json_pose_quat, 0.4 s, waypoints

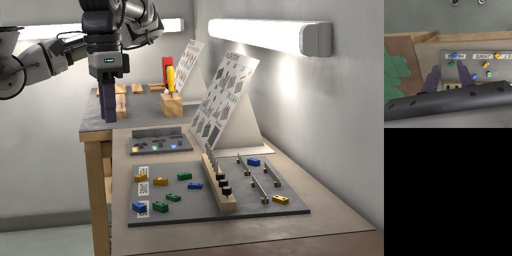R 486 -265 218, 0 -1 -100, -18 98 -1, 38. Base. Camera 511 -1314 404, 12 97 -21, 99 -14 -5
{"arm": {"position": [0.486, -0.265, 0.218], "rotation": [0.001, 0.089, -0.996, 0.003], "gripper": 0.038}, "base": [0.000, 0.000, 0.000]}

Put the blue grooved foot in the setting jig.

{"arm": {"position": [0.604, -0.171, 0.176], "rotation": [-0.001, 0.145, -0.989, 0.003]}}
